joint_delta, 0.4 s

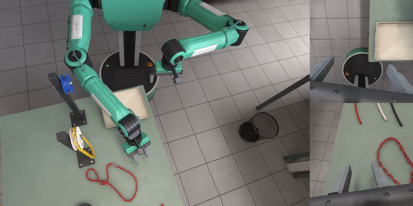R joints 87 5 -82 41 -105 57 10, 900 -13 962, 54 25 -81, 45 -89 3, 42. L joints 105 33 -86 100 -76 99 -111, 560 117 1080, 0 0 -100, 0 -100 0, 110. Torso joints 576. Camera 1006 -81 1851, -38 16 -91, 12 98 13

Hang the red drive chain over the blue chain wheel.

R503499499499502502500500 L503499501497503502499500 T455
